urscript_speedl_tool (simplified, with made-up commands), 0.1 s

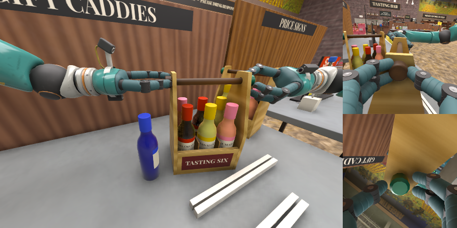R 205 52 298, -99 -1 -10, 9 53 -84, 35, tips 0 -27 145, 12 26 147, -12 25 146. L -15 49 274, 99 2 11, 11 0 -99, 17, tips 0 18 144, 12 -17 145, -12 -17 146. Base. Head -11 26. Camera 294, 0 43 90, 100 0 0

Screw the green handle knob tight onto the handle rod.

right: speedl(in_tool([-0.002, 0.002, -0.002, -0.01, -0.02, -1.89]), a=5)
right: rq_move(185)
right: set_thumb([0.000, 0.000, 0.000])
right: set_index([0.000, 0.000, 0.000])
right: set_middle([0.000, 0.000, 0.000])
left: speedl(in_tool([0.000, 0.000, 0.000, 0.00, 0.00, 0.00]), a=5)
left: rq_move(250)
left: set_thumb([0.000, 0.000, 0.000])
left: set_index([0.000, 0.000, 0.000])
left: set_middle([0.000, 0.000, 0.000])
set_base([0.000, 0.000, 0.00])
set_head([0.00, 0.00])
